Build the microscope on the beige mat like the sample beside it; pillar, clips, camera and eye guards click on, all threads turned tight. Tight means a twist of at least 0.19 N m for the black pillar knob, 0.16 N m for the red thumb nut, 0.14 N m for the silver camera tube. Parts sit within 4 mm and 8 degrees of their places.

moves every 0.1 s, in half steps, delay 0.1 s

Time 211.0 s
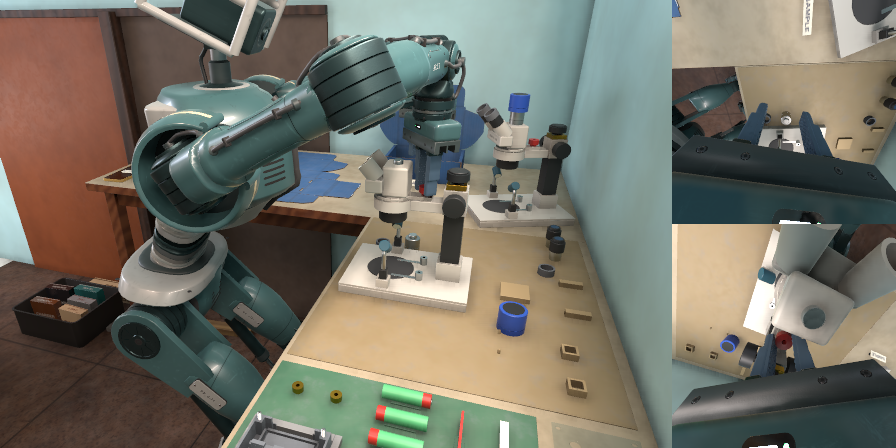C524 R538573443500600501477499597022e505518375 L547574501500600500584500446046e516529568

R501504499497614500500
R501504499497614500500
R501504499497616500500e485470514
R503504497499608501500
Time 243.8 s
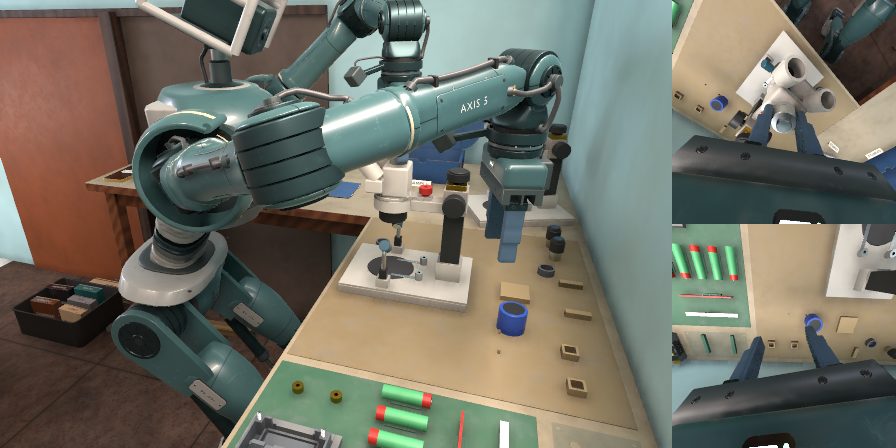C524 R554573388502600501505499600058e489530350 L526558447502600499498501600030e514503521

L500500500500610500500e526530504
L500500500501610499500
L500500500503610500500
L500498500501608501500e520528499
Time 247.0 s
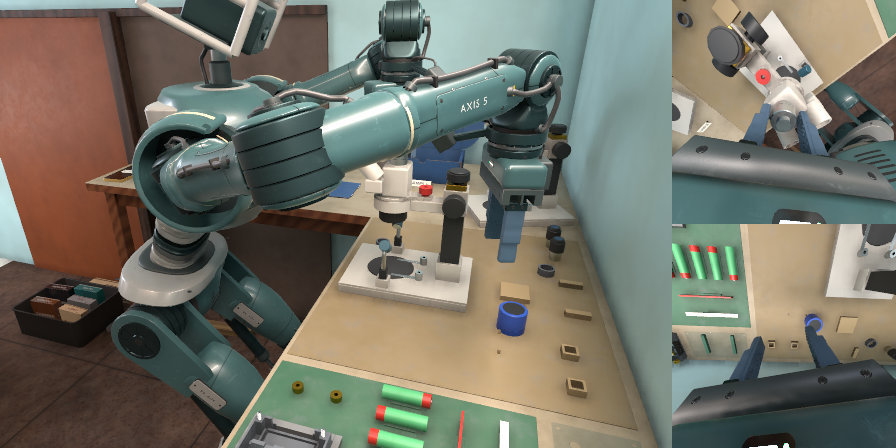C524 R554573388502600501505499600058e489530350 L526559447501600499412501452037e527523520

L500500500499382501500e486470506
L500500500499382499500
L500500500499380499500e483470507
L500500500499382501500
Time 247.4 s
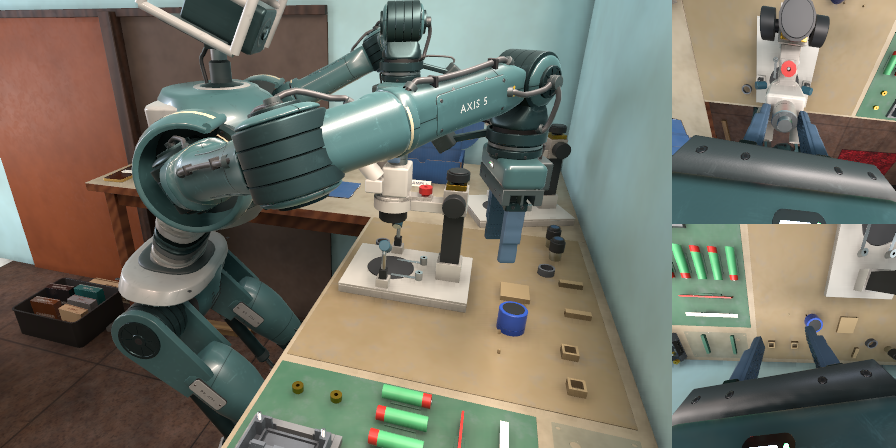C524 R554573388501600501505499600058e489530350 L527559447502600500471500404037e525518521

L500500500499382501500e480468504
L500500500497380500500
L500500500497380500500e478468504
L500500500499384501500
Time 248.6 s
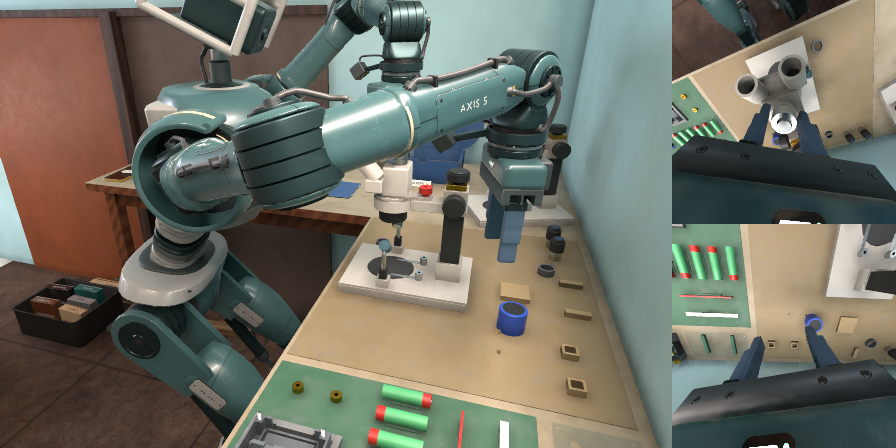C524 R554573388501600501505499600058e489530350 L526559447502600499570499571037e509497520

L500500500499382501500e490490496
L500500500499382501500e501500501
L500500500499382501500e501502501
L499500499499382499500e500500500
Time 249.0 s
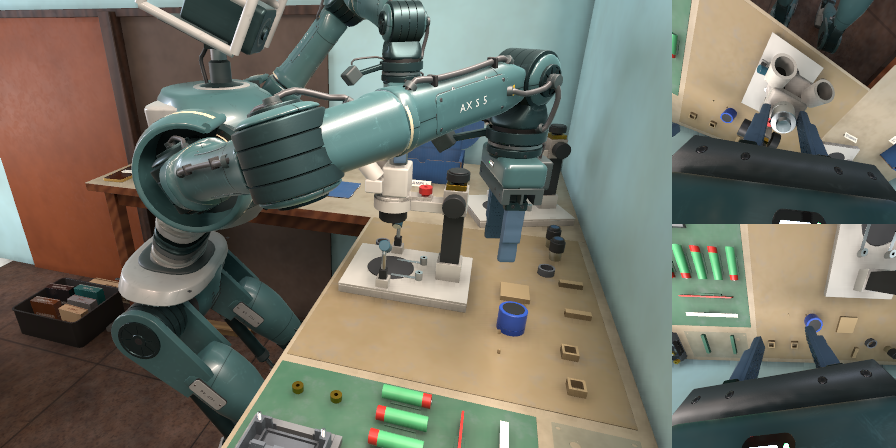C524 R554573389502600501505499600058e489530350 L526559447501600499479501598037e505494519

L499500499499390499493e501502501
L500500500499430501500
L500500500499476501493
L499500501500496500493
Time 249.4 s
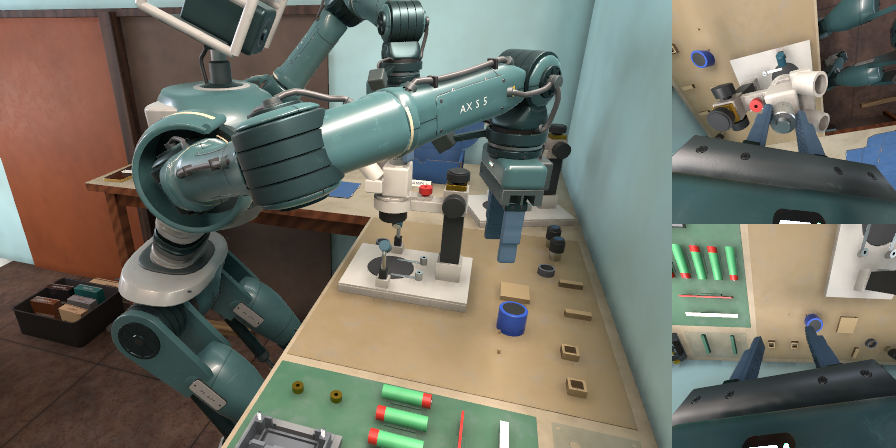C524 R554573388501600501505499600058e489530350 L526559446502600499425502567032e506495519

hold
L499500501500500500493
L500500503500502500504
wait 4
L499500501501548499500
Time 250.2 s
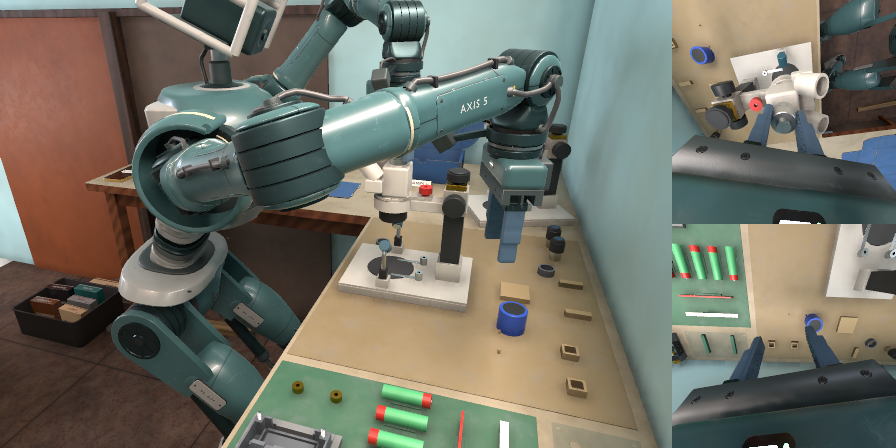C524 R554573388502600501505499600058e489530350 L526559446501600499424502565031e505495519

L499500501501598499500
L500500503503618500500e536532511
L499500501503616500500
L500500500501616499500e532532507
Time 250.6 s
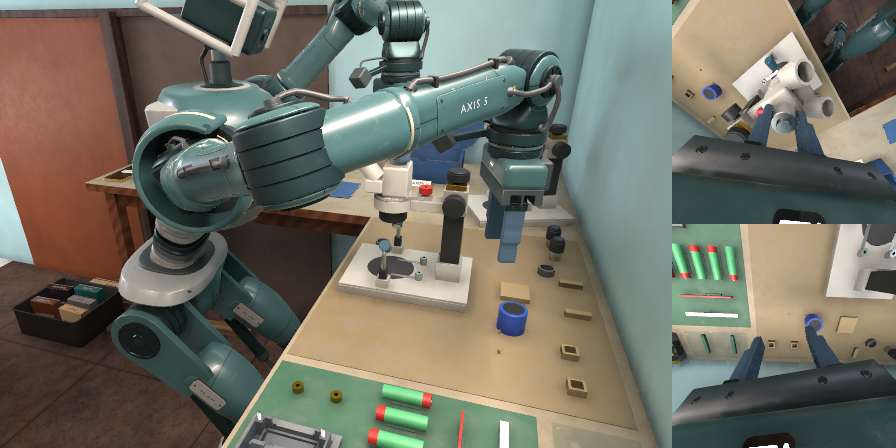C524 R554573389501600501505499600058e489530350 L526559447502600499471501596031e511499521

L500500500503616500500
L500500500503616500500e527532503
L500498500503618500500
L500498500503616500500e521530500
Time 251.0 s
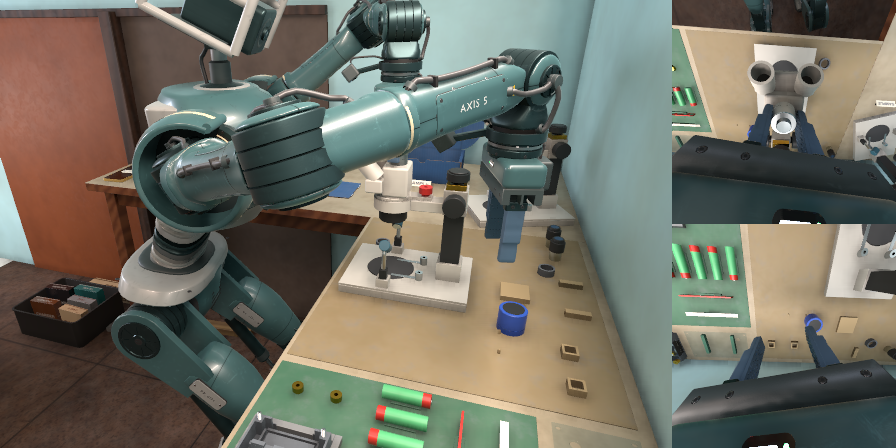C524 R554573389502600501505499600058e489530350 L526559447502600499555500584031e518507522

L500500500501618501500
L499500499501616499500e520528499
L499498499501616499500
L499498499503616500500e515528495
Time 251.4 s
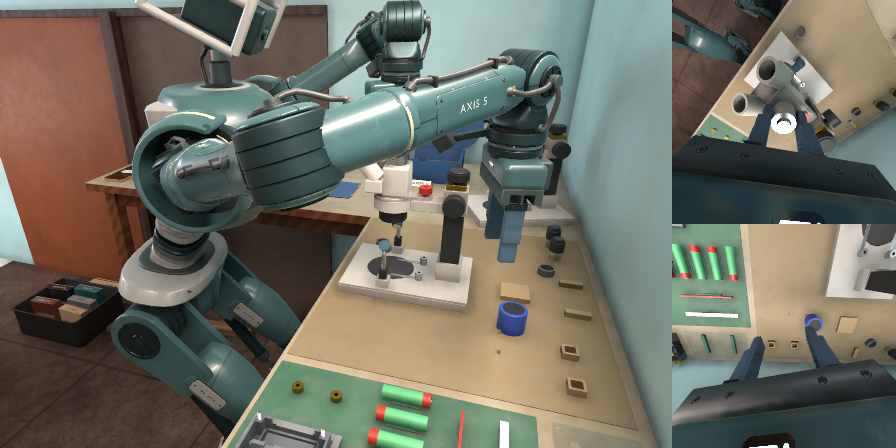C524 R554573389502600501505499600058e489530350 L527559447502600499599498512031e523514522

L499498499503618500500
L497498500503618500500e514526494
L497498500503618500500
L496500499503616500500e505512497
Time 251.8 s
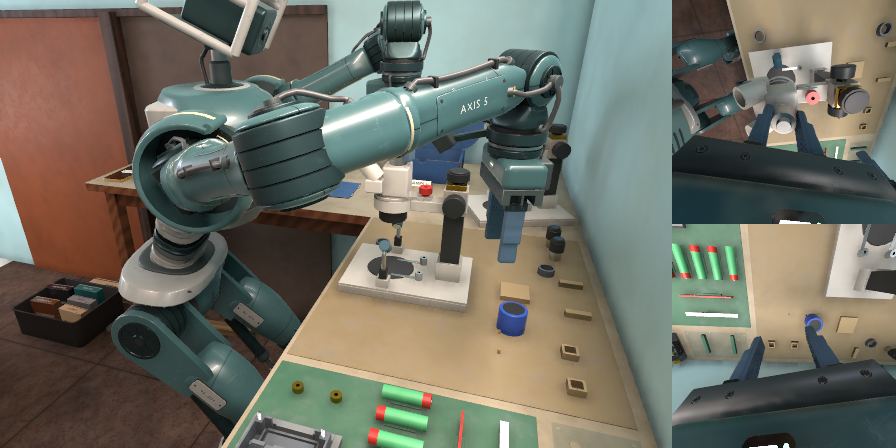C524 R554573388501600501505499600058e489530350 L527559447502600499573498432031e526520521

L497500500503616500500e500500500
L496500502503618500500e501504499
L496500502503618500500e499498501
L496500502503618500500e499498499
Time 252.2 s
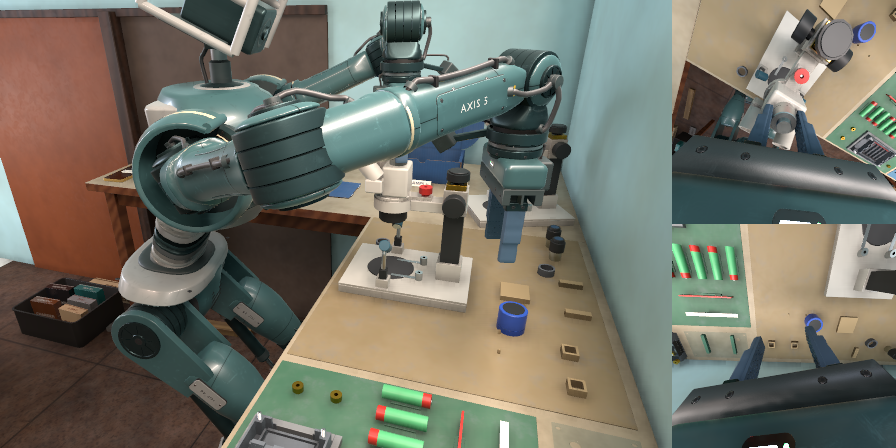C524 R554573388501600501505499600058e489530350 L527559447502600499495499400031e527522520

L496500502503610500500e496492502
L499500501503570500500
hold
L500500500500508500500
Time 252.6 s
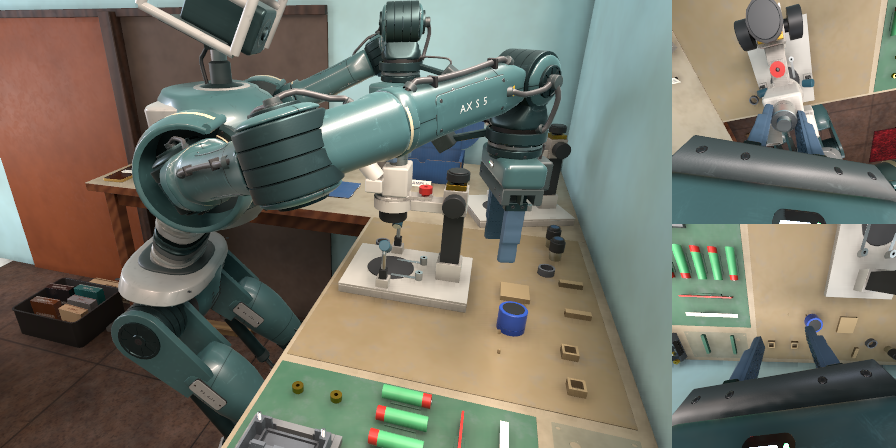C524 R554573389502600501505499600058e489530350 L527559447502600499431501428031e527521520

hold
hold
L500500500500502500510
hold
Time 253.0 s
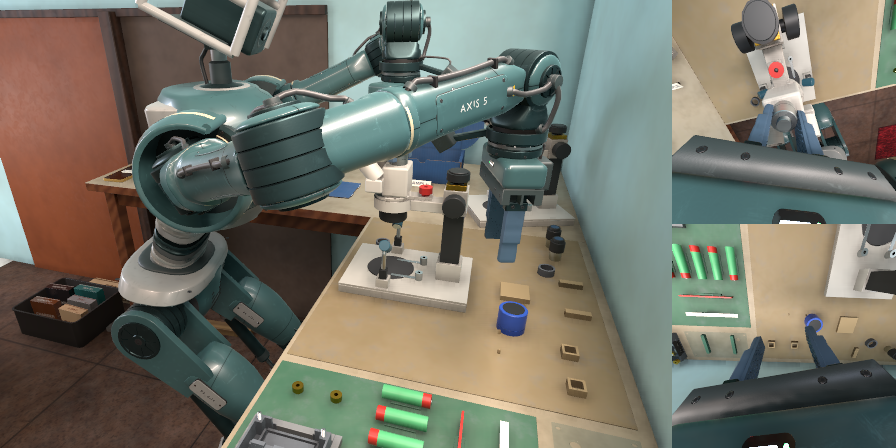C524 R554573388502600501505499600058e489530350 L527559447502600499429501429030e527521520

hold
hold
R503504503 L500496500
R514518515 L500476500
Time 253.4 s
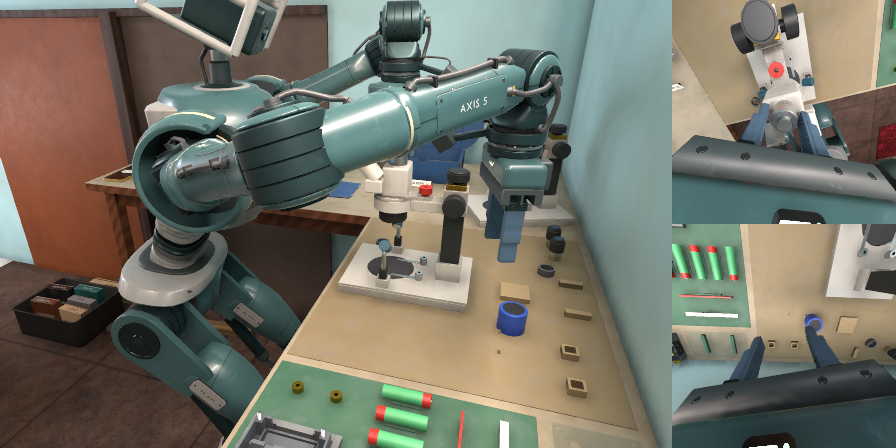C524 R554573388502600501505499600058e489530350 L527559447502600499429501430040e527522520

R529536528 L499454501e486472495
R541554542e541506532 L502450504501490501503e479460500
R547564550 L508458509503478503500e478458504
R548566551499502499500 L520474523503456505500e484470515
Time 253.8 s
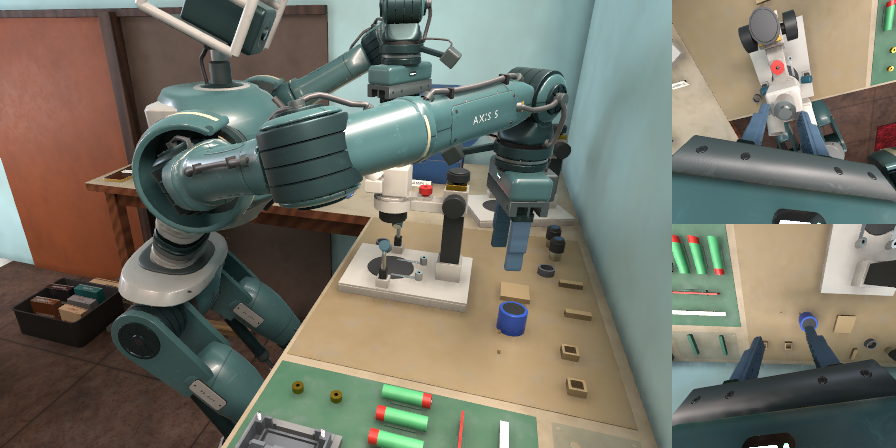C524 R561582396501600501505499600058e498532357 L527550448501600500432501427043e523514520

R547566547 L527490535503436505500e493486526
R536562535 L530506538505426507500e497496530
R523556523 L529514537503422508500e499500531
R510542509 L529516534502420510500e499502534
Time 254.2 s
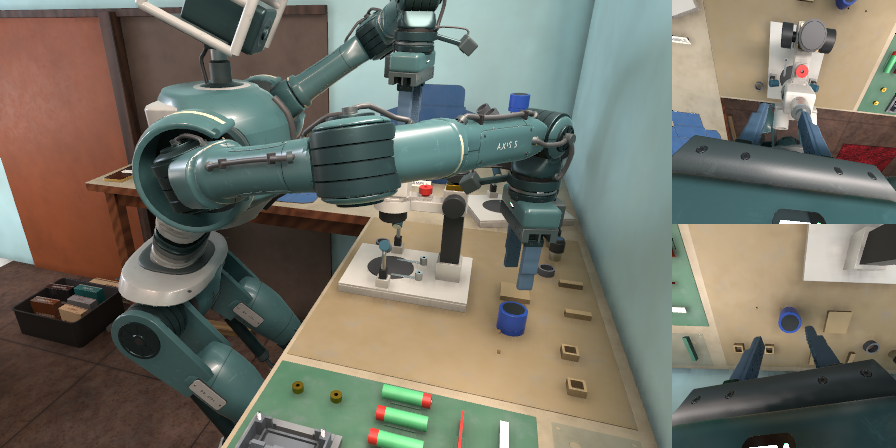C524 R569594404501600500506500600058e505535363 L532548454497600502466501406043e522512524

R504528504 L527514530499420510500e501502535
R501516501 L526512528499420510500e499502537
R501512501 L524514527498422509500e498502538
R500508500 L526514525498422509500e494502540
